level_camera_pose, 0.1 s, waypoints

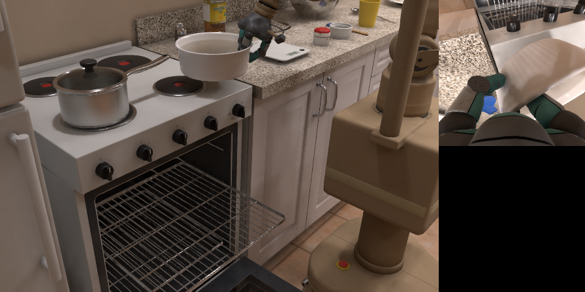R 74 407 1292, -41 91 -6, -90 -41 -12, 5, tips 0 -22 120, 8 5 119, -6 3 118. Camera 1414, 0 49 87, 100 0 0
R519602573459591494410459488005t500500500i500500500m500500500

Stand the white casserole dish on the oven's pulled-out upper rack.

R523600566458589480420454460008t500525481i474485469m523487471
